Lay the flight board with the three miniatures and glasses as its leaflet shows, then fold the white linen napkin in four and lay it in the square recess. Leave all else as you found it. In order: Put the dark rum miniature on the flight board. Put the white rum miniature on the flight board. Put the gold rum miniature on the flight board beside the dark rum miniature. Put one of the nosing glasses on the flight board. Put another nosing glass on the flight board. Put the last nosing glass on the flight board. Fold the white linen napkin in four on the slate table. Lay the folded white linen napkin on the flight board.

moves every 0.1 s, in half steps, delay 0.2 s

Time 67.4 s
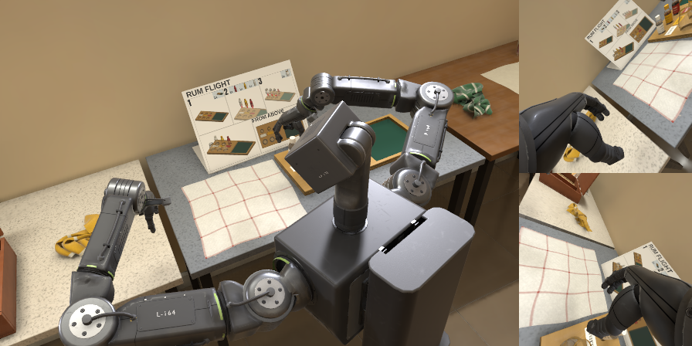C539 R506692528500600500407500536053t513506604i520572605m505572605r491534556l482533550e601659507 L412692454500600500515500401052t513493604i520428605m506428605r492466555l482467549e410661357

Lt500513500i498488500m499488500r499490534l501499524
Lt500514499i498489500m498485500r497460545l497478540
Lt500510498i498491498r498447533l492449531
Lr499454512l493448513
Lm500498499r500480500l497468498
Li500499500r500491498l501487495
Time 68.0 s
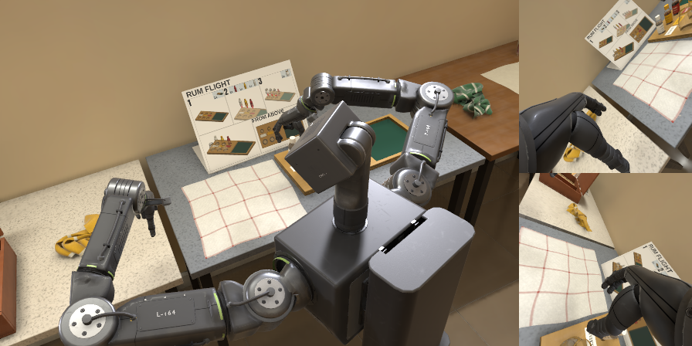C539 R506693529500600500407500536053t513506604i520572605m505572605r491534556l482533550e601659507 L412692454500600500515500401080t513509604i518413605m504413606r489434603l478448590e410661357

Ll501495497
Rt500498500i499503500m500501500r500500501
Rt500493501i499509501m499506501r500499513l501498506
Rt500487500i498511500m499512501r499510534l501501524
Rt500486499i498510499m498515500r496541545l497523540
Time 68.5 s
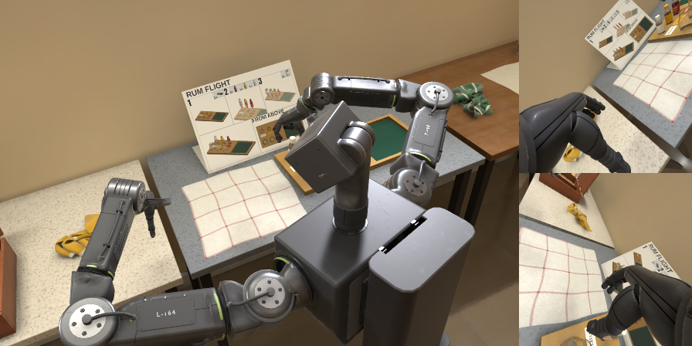C539 R506693529500600500407500536054t513506604i520573605m505572605r491533556l482533550e601659507 L412692454500600500515500401080t513511603i517411604m504411605r489411602l477414587e410661357

Ri498509498m499512499r498555532l494550531
Rr499546512l494550513
Ri500503499r501519500l496532498
Rr501508499l499514495
Rl500506497
